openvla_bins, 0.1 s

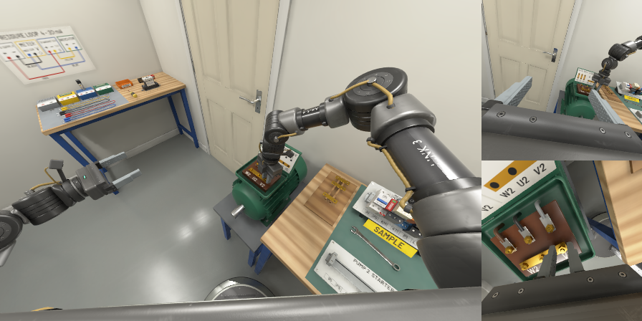R 115 80 718, 0 67 74, 49 64 -59, 21. L -366 12 525, 68 -49 55, 74 47 -49, 110. Camera 658, 0 -68 -74

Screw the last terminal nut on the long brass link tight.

128 128 128 128 128 127 0 128 128 128 128 128 128 255
